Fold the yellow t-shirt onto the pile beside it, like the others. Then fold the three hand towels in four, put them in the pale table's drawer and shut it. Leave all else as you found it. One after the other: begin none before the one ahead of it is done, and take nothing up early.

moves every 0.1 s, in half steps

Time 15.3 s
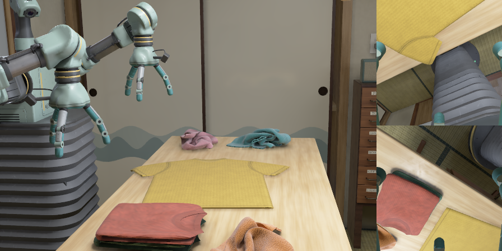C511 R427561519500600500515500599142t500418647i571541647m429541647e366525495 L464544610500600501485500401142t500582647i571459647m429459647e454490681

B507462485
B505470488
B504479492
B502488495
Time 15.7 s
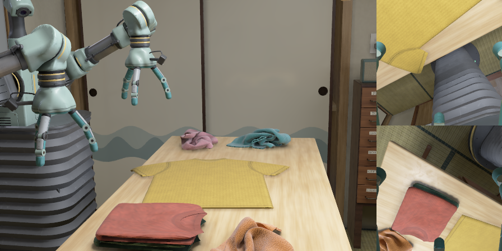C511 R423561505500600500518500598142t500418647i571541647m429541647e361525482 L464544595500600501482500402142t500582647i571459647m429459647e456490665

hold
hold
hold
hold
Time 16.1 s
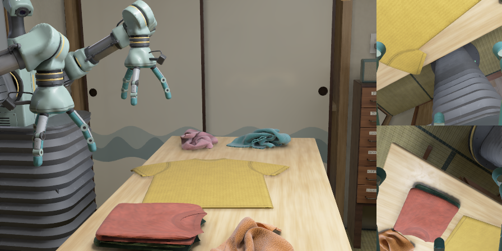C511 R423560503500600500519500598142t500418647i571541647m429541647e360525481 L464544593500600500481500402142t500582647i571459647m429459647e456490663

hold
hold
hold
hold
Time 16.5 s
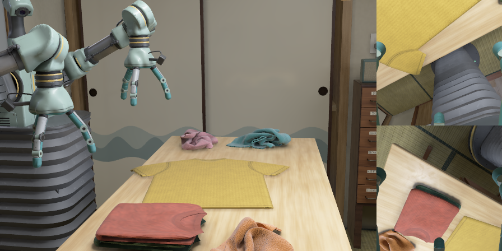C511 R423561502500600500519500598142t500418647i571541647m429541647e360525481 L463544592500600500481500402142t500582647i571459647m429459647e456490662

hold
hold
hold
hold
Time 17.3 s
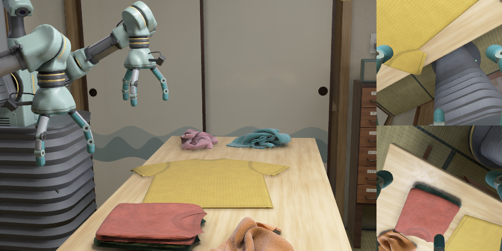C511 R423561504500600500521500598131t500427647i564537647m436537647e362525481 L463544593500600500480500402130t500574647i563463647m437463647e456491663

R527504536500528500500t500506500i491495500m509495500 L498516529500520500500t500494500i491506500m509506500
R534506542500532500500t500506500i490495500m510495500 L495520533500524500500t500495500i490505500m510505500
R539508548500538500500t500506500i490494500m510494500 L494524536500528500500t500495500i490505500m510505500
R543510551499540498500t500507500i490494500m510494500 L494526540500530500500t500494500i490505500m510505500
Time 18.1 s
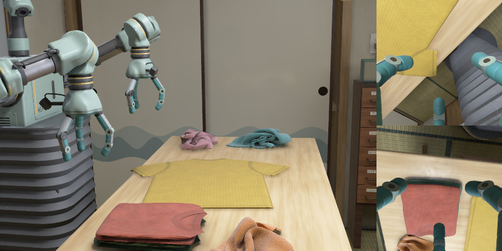C511 R436565517500600500557500582083t500445647i540523647m460523647e380526484 L463552604500600500452500412083t500555647i540477647m460477647e459495675

R544510555499542498500t500509500i490494500m510494500 L495526542500532500500t500492500i490506500m510506500
R544508555499542498500t500511500i495497500m505497500 L495526542498532501500t500489500i495503500m505503500
R544510555500542500500t500512500i496498500m504498500 L494526540498532501500t500488500i496503500m504503500
R544510553500544500500t500512500 L494528540500532500500t500488500
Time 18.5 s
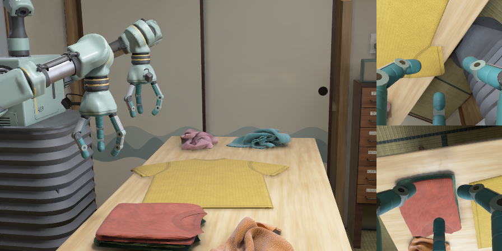C511 R445567527500600500577500564058t500459647i530518647m470518647e391528488 L462558611500600500435500424058t500541647i530482647m470482647e460497681

R544510553500544500500t500505499i490495498m510495498 L494528540500532500500t500495498i491505497m509505497
R544510553500542500500t500503500i499499500m501499500 L495528542500530500500t500497500i499500500m501500500
R544510555499542498500t500502500 L495528542500530500500t500498500i501499500m499499500
R544510555499542498500 L495528542500532500500
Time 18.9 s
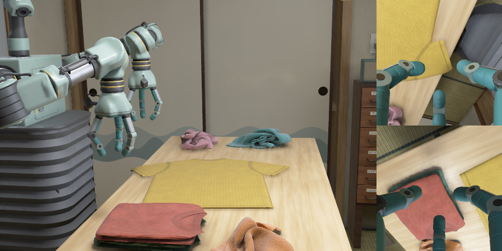C511 R452569535499600500590501543048t500466647i527515647m473515647e401531493 L462563617500600500422500437048t500534647i527484646m473484646e461500688

R544510555499542498500 L494528540500532500500
R542510554502542499500 L494526540500532500500
R541508552502540499500 L493526538500530500500
R539508548500538500500 L495524537500528500500
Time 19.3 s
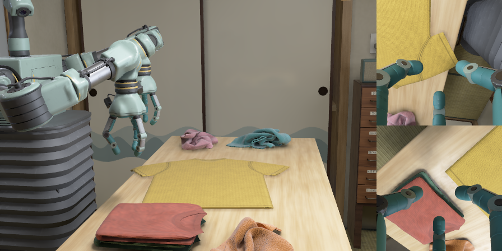C511 R460571544500600500598500520049t500467647i528516647m472516647e411534499 L461568624500600500412500453050t500533647i528484646m472484646e461502694

R535508543500534500500 L495520533500524500500
R530506537499528498500 L495516528500522500500
R522504530499522498500 L495512522500516500500
R514502522499516498500 L497510517500512500500
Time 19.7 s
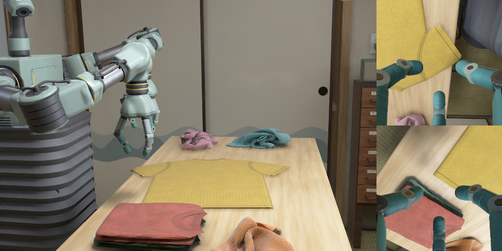C511 R466573550500600500600500503049t500467647i528516647m472516647e418537505 L461571628500600500406500465050t500533647i528484646m472484646e461504698

R508500514500510500500
L498502505
R499498503
hold
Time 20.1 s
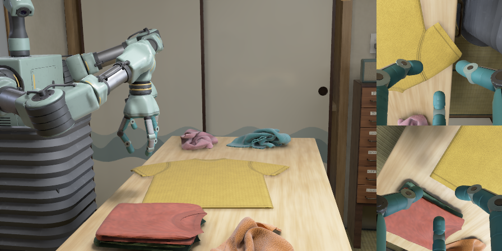C511 R467573552500600500600500498049t500467647i528516647m472516647e419539507 L461572629500600500406500467050t500533647i528484646m472484646e461504699

hold
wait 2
R496494502 L496494502
hold
hold
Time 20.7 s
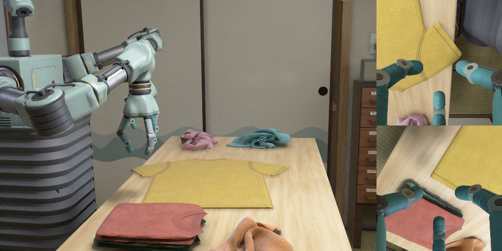C511 R467573552500600500600500498049t500467647i528516647m472516647e419538507 L460572629500600500406500467050t500533647i528484646m472484646e461504699

hold
hold
R499508503500496500500 L497508503
R500520504500492500500 L497522503
R503540507500486500500 L496544506
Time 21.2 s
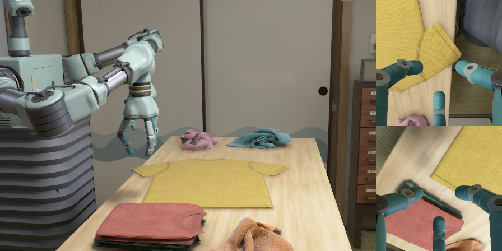C511 R467575552500600500600500501049t500467647i528516647m472516647e419539507 L460574630500600500406500467050t500533647i528484646m472484646e461505699

R506554508500480500500 L497558508
R507564510500476500500 L496570511
R507568510500474500500 L496574511
R506570508499474498500e499554512 L494574507
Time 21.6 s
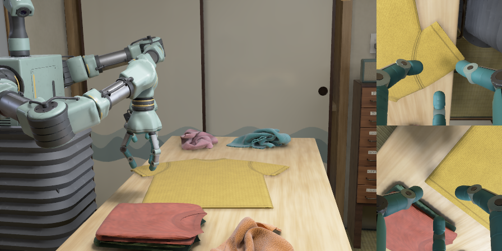C511 R469585553500600500599500514049t500467647i528516647m472516647e419545508 L460585631500600500406500467050t500533647i528484646m472484646e462512700

R503570507499476498500 L494574507
R502570504499482498500 L495574504
R499570503500488500500 L496574502
R498572501 L498574501
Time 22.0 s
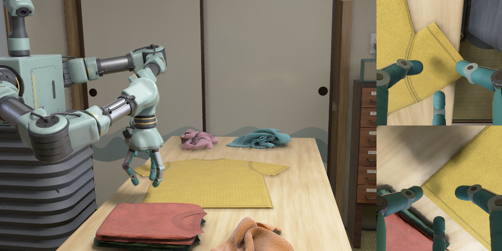C511 R469596554500600500597500524049t500467647i528516647m472516647e418554509 L459596632500600500406500467050t500533647i528484646m472484646e464520699

R498572501 L498570501
R498560501 L499560503
R498544501 L498544501
R498524501 L498524501
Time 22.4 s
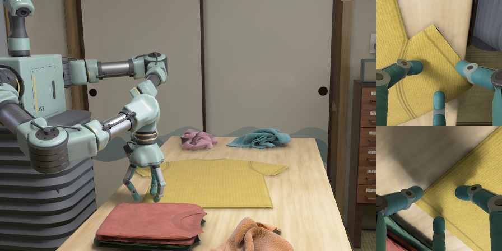C511 R469608554500600500597500524049t500467647i528516647m472516647e416561510 L460608632500600500406500467050t500533647i528484646m472484646e465527698

L498510501
hold
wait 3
R498500501 L498500501
L498502501
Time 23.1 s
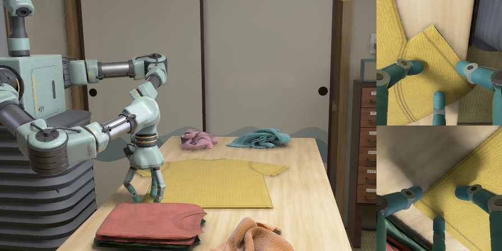C511 R469609554500600500597500524049t500467647i528516647m472516647e416562510 L460609632500600500406500467050t500533647i528484646m472484646e465528698

R498502501 L498504501
L498504501
R499500503 L498504501
R499500503 L498506501
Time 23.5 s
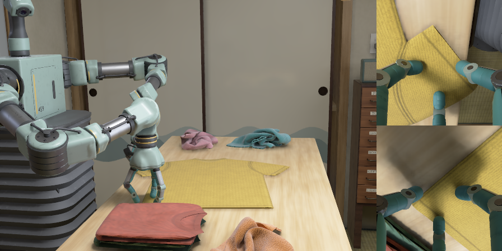C511 R469609554500600500597500524049t500467647i528516647m472516647e416562510 L460610631500600500406500467050t500533647i528484646m472484646e465529698

L498506501
R496500502 L498506501
R498500501
R498502501
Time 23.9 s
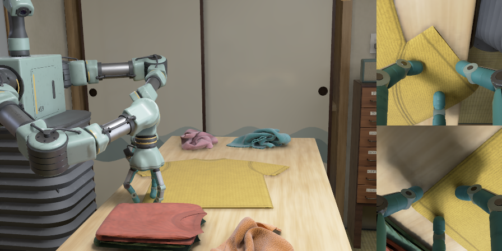C511 R469610554500600500597500524049t500467647i528516647m472516647e416563510 L460610631500600500406500467050t500533646i528483646m471483646e465530698

hold
R498502501 L498502501
Li501500501m500500501
R498502501
Ri500501500
hold
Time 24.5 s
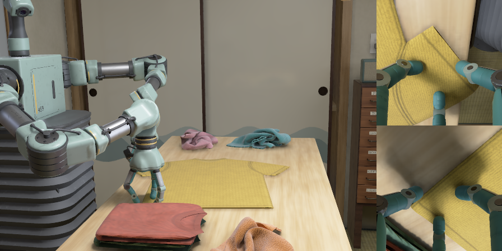C511 R469610554500600500597500524049t500467647i528516647m472516646e415563510 L460610631500600500406500467050t500533646i528484647m471483647e465529698

Rm499501500
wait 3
Ri501501500
Rm499501500 Li502500500
R498502501
hold
R498502501t500503500i498500500m502500500 Lt500497500i498501500m503502500
Rt500504499i496498499m504498499 Lt500494499i493504498m508505498
Rt500502500i499500500m501500500 Lt500487496i484509494m517510494
Rt500504499i495497499m505497499 Lt500483494i479512491m521512491
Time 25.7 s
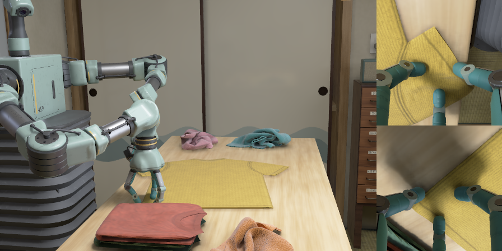C511 R469611554500600500597500524045t500470646i527515646m473515646e415563510 L460611631500600500406500467041t500529646i525486645m476486646e465530698

R498502501t500510497i488493496m512493496 Lt500490497i487508495m513507495
Rt500501500i499500500m500500501 L497500503t500497500i497502500m503501500
Rt500496502i503502502 L496500502t500502503i503498504m496498504
R496500502t500494502i506504503m493504503 L496502502t500503502i505497504m494497504
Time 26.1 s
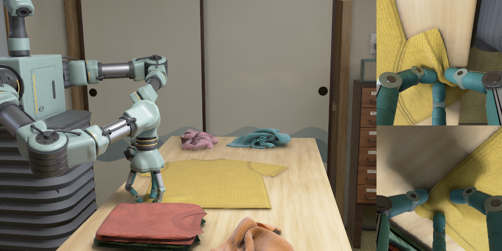C511 R469611554500600500597500524036t500473646i522513645m478512645e415563510 L460611631500600500406500467012t500517643i511494641m490494642e465530698

Ri506504503m493504503 L498504501t500503502i504497503m495498503
R497504499 Lt500503502i503498502
Ri505503502m494503502 Lt500503502i503498502m497498502
Ri505503502 Lt500504502i504498502m496498502
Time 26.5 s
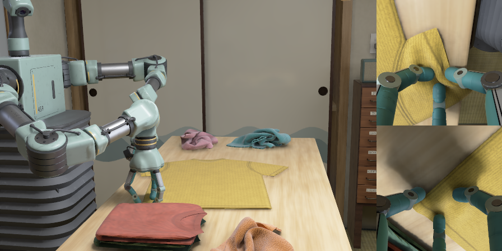C511 R469611554500600500597500524042t500470647i525515646m475514646e415563510 L459611631500600500406500467016t500517644i514492644m487492644e465530698

R498504501t500503500i501500501m499500501 Lt500504502i504498502m496498502
Rt500504499i497498499m504498499 Lt500505502i505497502m495497502
Rt500502500i499499500m501499500 Lt500507503i507496503m493496503
Rt500504499i495497499m505497499 Lt500509503i509495503m491495503
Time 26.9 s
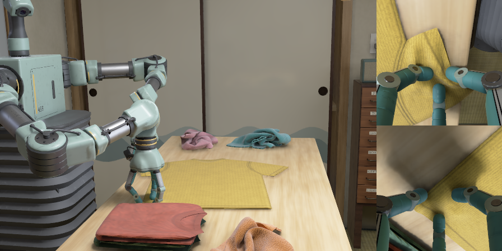C511 R469611554500600500597500524038t500474646i524513646m477513646e415563510 L460611631500600500406500467020t500519644i515491644m485491644e465530698

Rt500500501i500500501m500500501 Lt500509503m491495503
Rt500503499i497498499m503498499 L496504502t500509503i509495503m490495503
Rt500506498i493496498m507496498 L497504503t500509503i510496503m490495503
Rt500504499i495497499m505497499 L497504503i510496503m489495503
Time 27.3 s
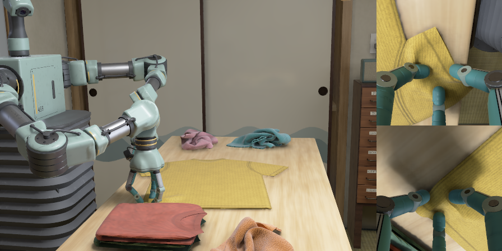C511 R469611554500600500597500524027t500479645i519511644m481510644e415564510 L460611631500600500406500467032t500525646i520488646m480488646e465530698

Rt500503499i496498499m504498499 L499504503t500502502i504499502m496498502
R498502501t500507498i492496497m508496497 Lt500497499i496502499m504503499
Rt500508497i490495496m509495496 L498504501t500490496i488507495m512508495
R498502501t500505499i493496498m507496498 Lt500486494i483510491m517511491
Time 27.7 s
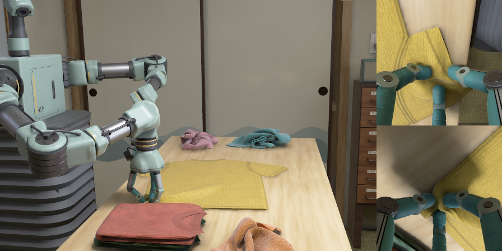C511 R469612554500600500597500524011t500486643i511507642m489506642e415564510 L460611631500600500406500467018t500519644i514492643m486492643e465530698

R498500501t500501501i498499501m501499501 Lt500490496i487507494m512507494
R498500501t500498502i502501502m497501503 Lt500497500i496502499m504502499
R496502500m497502503 L496500502t500502502i502498503m498498503
Rt500498502i503502503m497502503 Lt500503503i504497504m496497504
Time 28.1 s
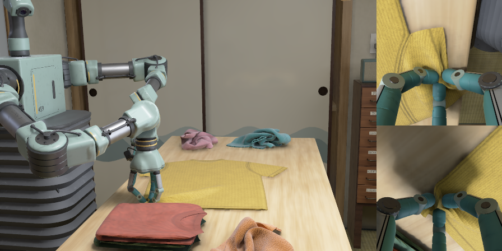C511 R469611554500600500597500524011t500485644i511506643m489506643e415564510 L460611631500600500406500467005t500513642i509495641m492495641e465530698

Rt500498502i504502503m496502503 L498502501t500504502m496497503
R498504501 Lt500504503i504498503m496498503
Rm496502502 L499504503
Li504498502m496498502
R498504501m496502502 Lt500504502
Rt500497501i504502502 L498504501i504498502m496498502
Lt500503503i504498503m496498503
Rt500501500i500500501m500500501 Lt500502501i500500501m500500501
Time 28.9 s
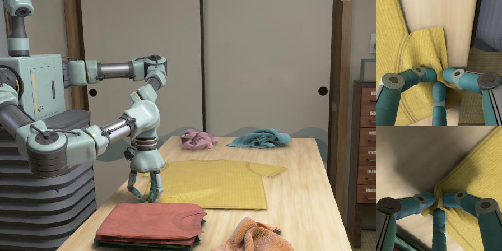C511 R469611554500600500597500524013t500484645i512507644m488507644e415564510 L460611631500600500406500467011t500514644i511493644m488493644e465530698

Rt500504499i496498499m504498499 Lt500497499i494504497m506503497
Rt500506497i493496497m506497497 L499504503t500494498i491506496m509505496
Rt500507497i492495496m508496496 L499502503t500494498i491505495m509505495
Rt500512495i486492492m513492492 Lt500489495i485508491m514508491
Rt500516491i481489487m518490487 L499502503t500485492i481511486m519511487
